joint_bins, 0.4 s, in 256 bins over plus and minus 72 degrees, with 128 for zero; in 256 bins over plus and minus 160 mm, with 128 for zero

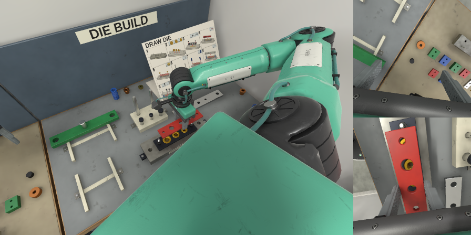R joints 49 80 -72 132 -110 78 -23, 372 -365 116, 0 0 -100, 97 -24 -1, 44. L joints 79 34 -75 98 -98 100 -109, 600 140 253, 0 0 -100, -15 99 0, 110. Torso joints 752. Base. Head -47 53. Camera 106 -56 685, 41 -44 -80, -73 -69 0

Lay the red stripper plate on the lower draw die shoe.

130 122 124 127 124 129 134 78 128 128 128 128 128 128 128 255 128 128 128 128 128 128
